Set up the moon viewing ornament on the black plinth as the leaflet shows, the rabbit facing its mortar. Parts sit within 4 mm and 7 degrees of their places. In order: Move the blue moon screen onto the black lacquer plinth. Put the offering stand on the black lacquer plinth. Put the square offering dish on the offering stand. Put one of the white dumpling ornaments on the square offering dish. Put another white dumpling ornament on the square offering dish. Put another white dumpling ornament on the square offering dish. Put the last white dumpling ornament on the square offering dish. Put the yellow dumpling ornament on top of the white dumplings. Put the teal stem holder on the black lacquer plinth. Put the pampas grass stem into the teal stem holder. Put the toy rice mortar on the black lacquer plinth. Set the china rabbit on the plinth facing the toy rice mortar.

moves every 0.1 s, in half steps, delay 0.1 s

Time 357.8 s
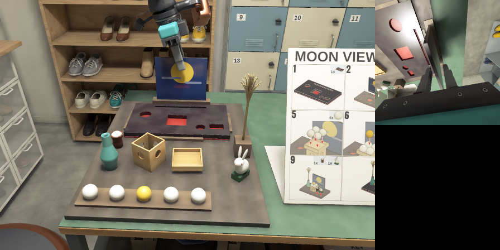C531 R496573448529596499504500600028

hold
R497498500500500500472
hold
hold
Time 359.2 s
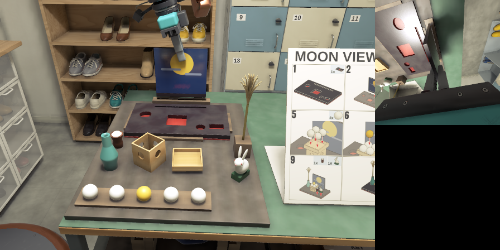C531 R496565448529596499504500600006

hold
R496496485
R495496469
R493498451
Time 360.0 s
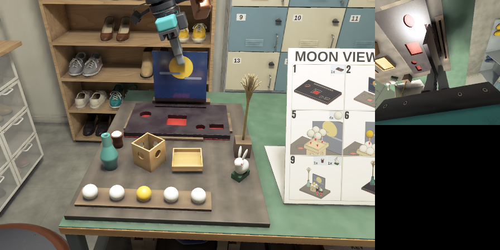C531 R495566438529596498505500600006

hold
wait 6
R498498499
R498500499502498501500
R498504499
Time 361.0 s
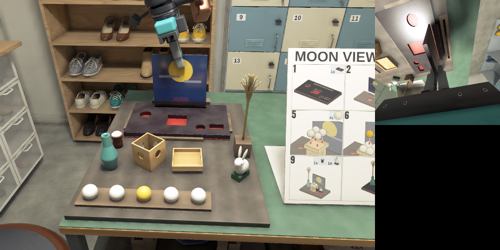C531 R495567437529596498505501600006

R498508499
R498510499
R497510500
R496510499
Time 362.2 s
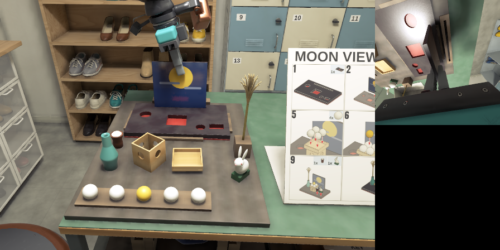C531 R495572437529596499504500600006

hold
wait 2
R496498499501500498510
R497498500501500498503
hold
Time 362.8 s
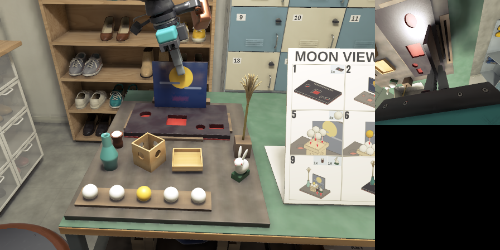C531 R496572437529596499504500600006

R498496499
hold
hold
hold
hold
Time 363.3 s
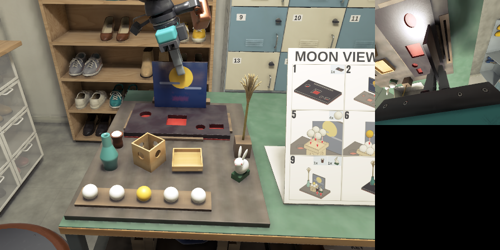C531 R495572437529596499504500600007

hold
R496484499
R491470499
R488452499
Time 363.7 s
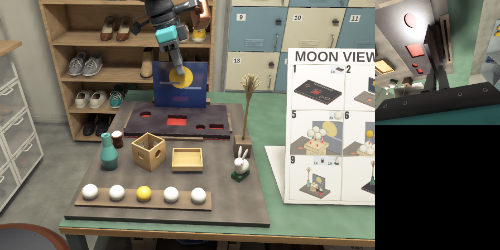C531 R495571437529596499504500600007

R487444498
R488446499
R491454499
R493470500
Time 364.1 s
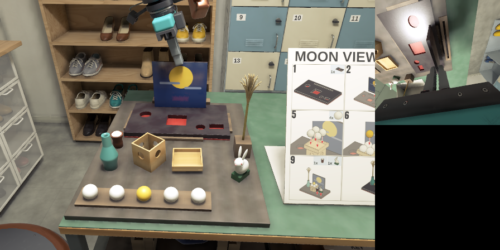C531 R494563437529596499504499600007

hold
hold
hold
hold
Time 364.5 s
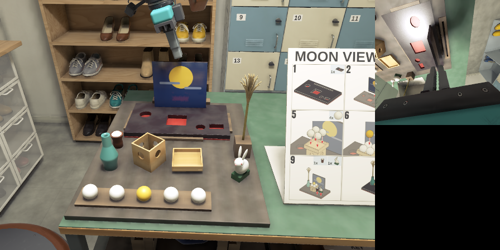C531 R493560437529596499504500600007

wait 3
R495494489499506502540
R492490477500512503540
R488484462501522506540
R485480449501530506532
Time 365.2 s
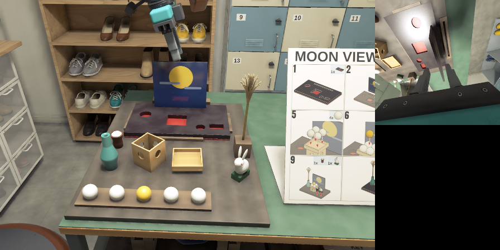C531 R493560434528596498509500600055

R482478440501540508500
R481478437501544508500
R481480437503548510500
R480482439503548510500
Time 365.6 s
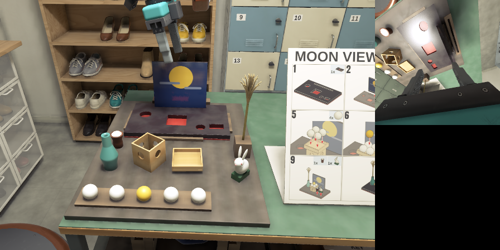C531 R490556425522597493532499595070

R480486442503550510500
R482488443503550510500
R483494446504550508500
R483496448504548508500
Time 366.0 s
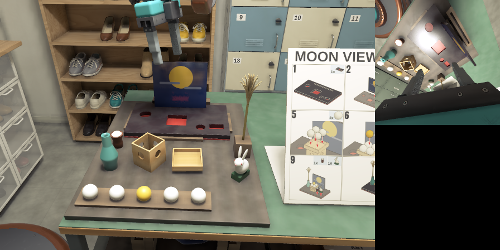C531 R488555415515598490557500582070

R483500448505548506500
R482502450505548506500
R483506451507550507500
R484510454507550507500
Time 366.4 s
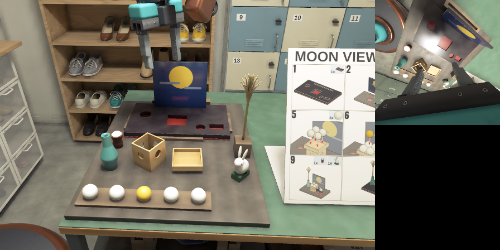C531 R485556407508599491578499563070

R486514455508550506500
R486518455506548505500
R486520458508548503500
R485522459508548503500
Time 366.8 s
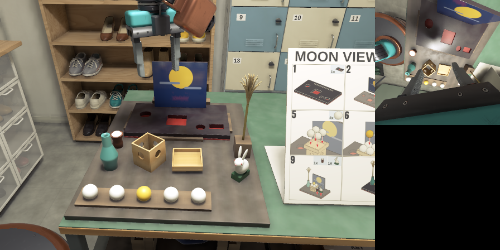C531 R483559400503600494592500539070

R486524461509548504500
R487526463510548503500
R490530463510548503500
R488532465509550501500
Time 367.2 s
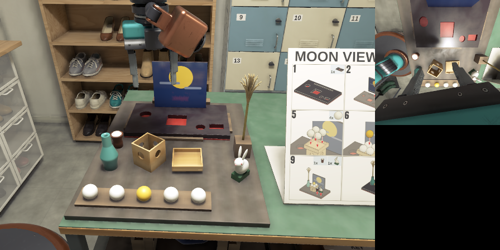C531 R482563395500600499599500516070

R490534463510550500500
R488534465508550499500
R490536463510548497500
R490538463508548499500
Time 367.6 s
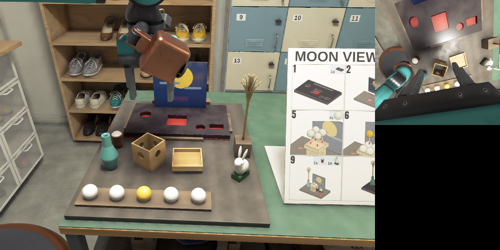C531 R480569389501600505599500484070

R489542460510548497500
R490544459510548497500
R490548459508548496500
R491548461508544496500
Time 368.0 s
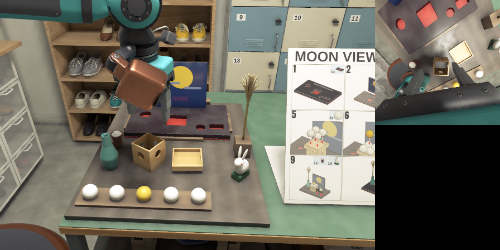C531 R479576383503600509592501461070

R492544470505534496500
R494538478504524498500
R497526488
hold
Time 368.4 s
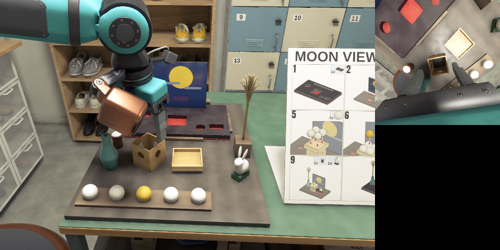C531 R478584378507599512582501443070

hold
hold
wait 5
R499510502
R500524503500500497500
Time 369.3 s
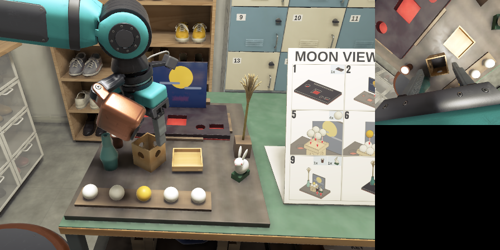C531 R478584378507599511582501443070

R500540503
R500546503
R500540503
R500530503
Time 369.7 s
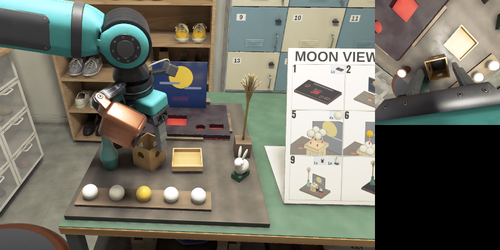C531 R479591378508599511582500443070

hold
hold
R498500499
hold
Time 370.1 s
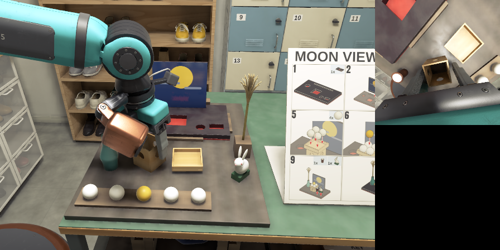C531 R479594379508599511582500443070

hold
hold
R497498500500500500477
hold
hold
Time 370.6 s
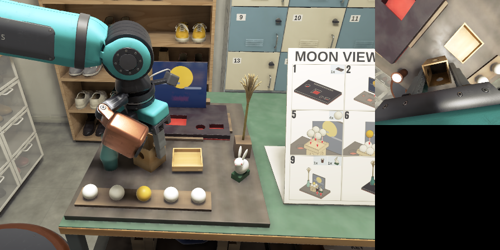C531 R479594379508599511582500443052

hold
hold
R498498499500500500495
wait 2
R498482499
R499468502
R502460514500496500500
R508462533500492500500
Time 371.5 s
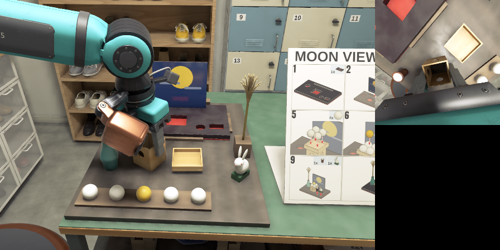C531 R479592378508599511582500443052

R520468561500480500500
R526474583500470500500
R532480599503460500500
R531486604503454500500
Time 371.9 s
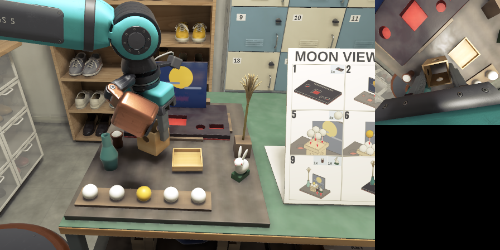C531 R482586388507599511588500453052

R533490605503452500500
R533492605500452500500
R532498602500456500500
R530502598501460498500
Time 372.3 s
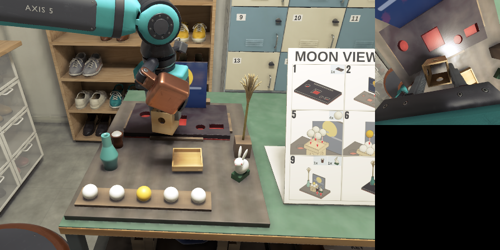C531 R488585405503599513598500478052

R524510579503470500500
R516516556503480500500
R508514530
hold
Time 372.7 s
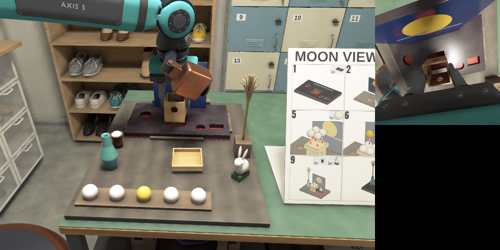C531 R492587418501599514600500495052

hold
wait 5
R497500500
R496502499498498499500
R494506498
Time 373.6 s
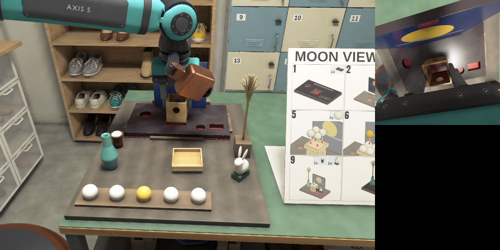C531 R493588419501599514600500495052

R494508498
R497510498
R498510499
R498510499
